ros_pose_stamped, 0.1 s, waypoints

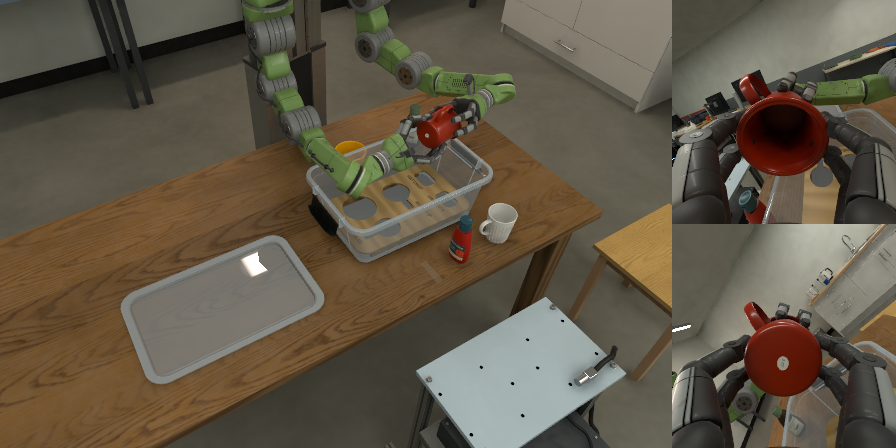R 582 -75 1077, 14 98 14, 68 1 -74, 66, tips 19 -41 146, 18 40 146, -18 39 147, -18 -40 146. L 582 -27 1078, 0 -100 1, -92 -1 -39, 71, tips 18 45 147, 18 -42 147, -18 -43 147, -18 41 146. Base. Camera 1259 -1037 1939, -51 47 -72, 68 73 0
right_pose: {position: {x: 0.5818, y: -0.0750, z: 1.0765}, orientation: {x: -0.629, y: -0.193, z: -0.318, w: 0.683}}
right_gripper: {position: 0.0655}
right_thumb: {thumb_x: 0.0187, thumb_y: -0.0414, thumb_z: 0.1462}
right_index: {index_x: 0.0184, index_y: 0.0401, index_z: 0.1464}
right_middle: {middle_x: -0.0184, middle_y: 0.0393, middle_z: 0.1465}
right_ring: {ring_x: -0.0184, ring_y: -0.0404, ring_z: 0.1462}
left_pose: {position: {x: 0.5815, y: -0.0267, z: 1.0784}, orientation: {x: 0.390, y: -0.585, z: 0.592, w: 0.393}}
left_gripper: {position: 0.0712}
left_thumb: {thumb_x: 0.0181, thumb_y: 0.0448, thumb_z: 0.1465}
left_index: {index_x: 0.0184, index_y: -0.0425, index_z: 0.1465}
left_middle: {middle_x: -0.0184, middle_y: -0.0432, middle_z: 0.1467}
left_ring: {ring_x: -0.0184, ring_y: 0.0407, ring_z: 0.1465}
base: {forward: 0.0000, left: 0.0000, turn_left: 0.000}

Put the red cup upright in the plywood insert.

right_pose: {position: {x: 0.5827, y: -0.0749, z: 1.0760}, orientation: {x: -0.628, y: -0.192, z: -0.318, w: 0.683}}
right_gripper: {position: 0.0687}
right_thumb: {thumb_x: 0.0188, thumb_y: -0.0437, thumb_z: 0.1464}
right_index: {index_x: 0.0184, index_y: 0.0414, index_z: 0.1465}
right_middle: {middle_x: -0.0184, middle_y: 0.0415, middle_z: 0.1468}
right_ring: {ring_x: -0.0184, ring_y: -0.0427, ring_z: 0.1465}
left_pose: {position: {x: 0.5819, y: -0.0270, z: 1.0788}, orientation: {x: 0.392, y: -0.589, z: 0.589, w: 0.391}}
left_gripper: {position: 0.0536}
left_thumb: {thumb_x: 0.0181, thumb_y: 0.0283, thumb_z: 0.1445}
left_index: {index_x: 0.0184, index_y: -0.0161, index_z: 0.1415}
left_middle: {middle_x: -0.0184, middle_y: -0.0177, middle_z: 0.1424}
left_ring: {ring_x: -0.0184, ring_y: 0.0150, ring_z: 0.1415}
base: {forward: 0.0008, left: 0.0002, turn_left: 0.000}
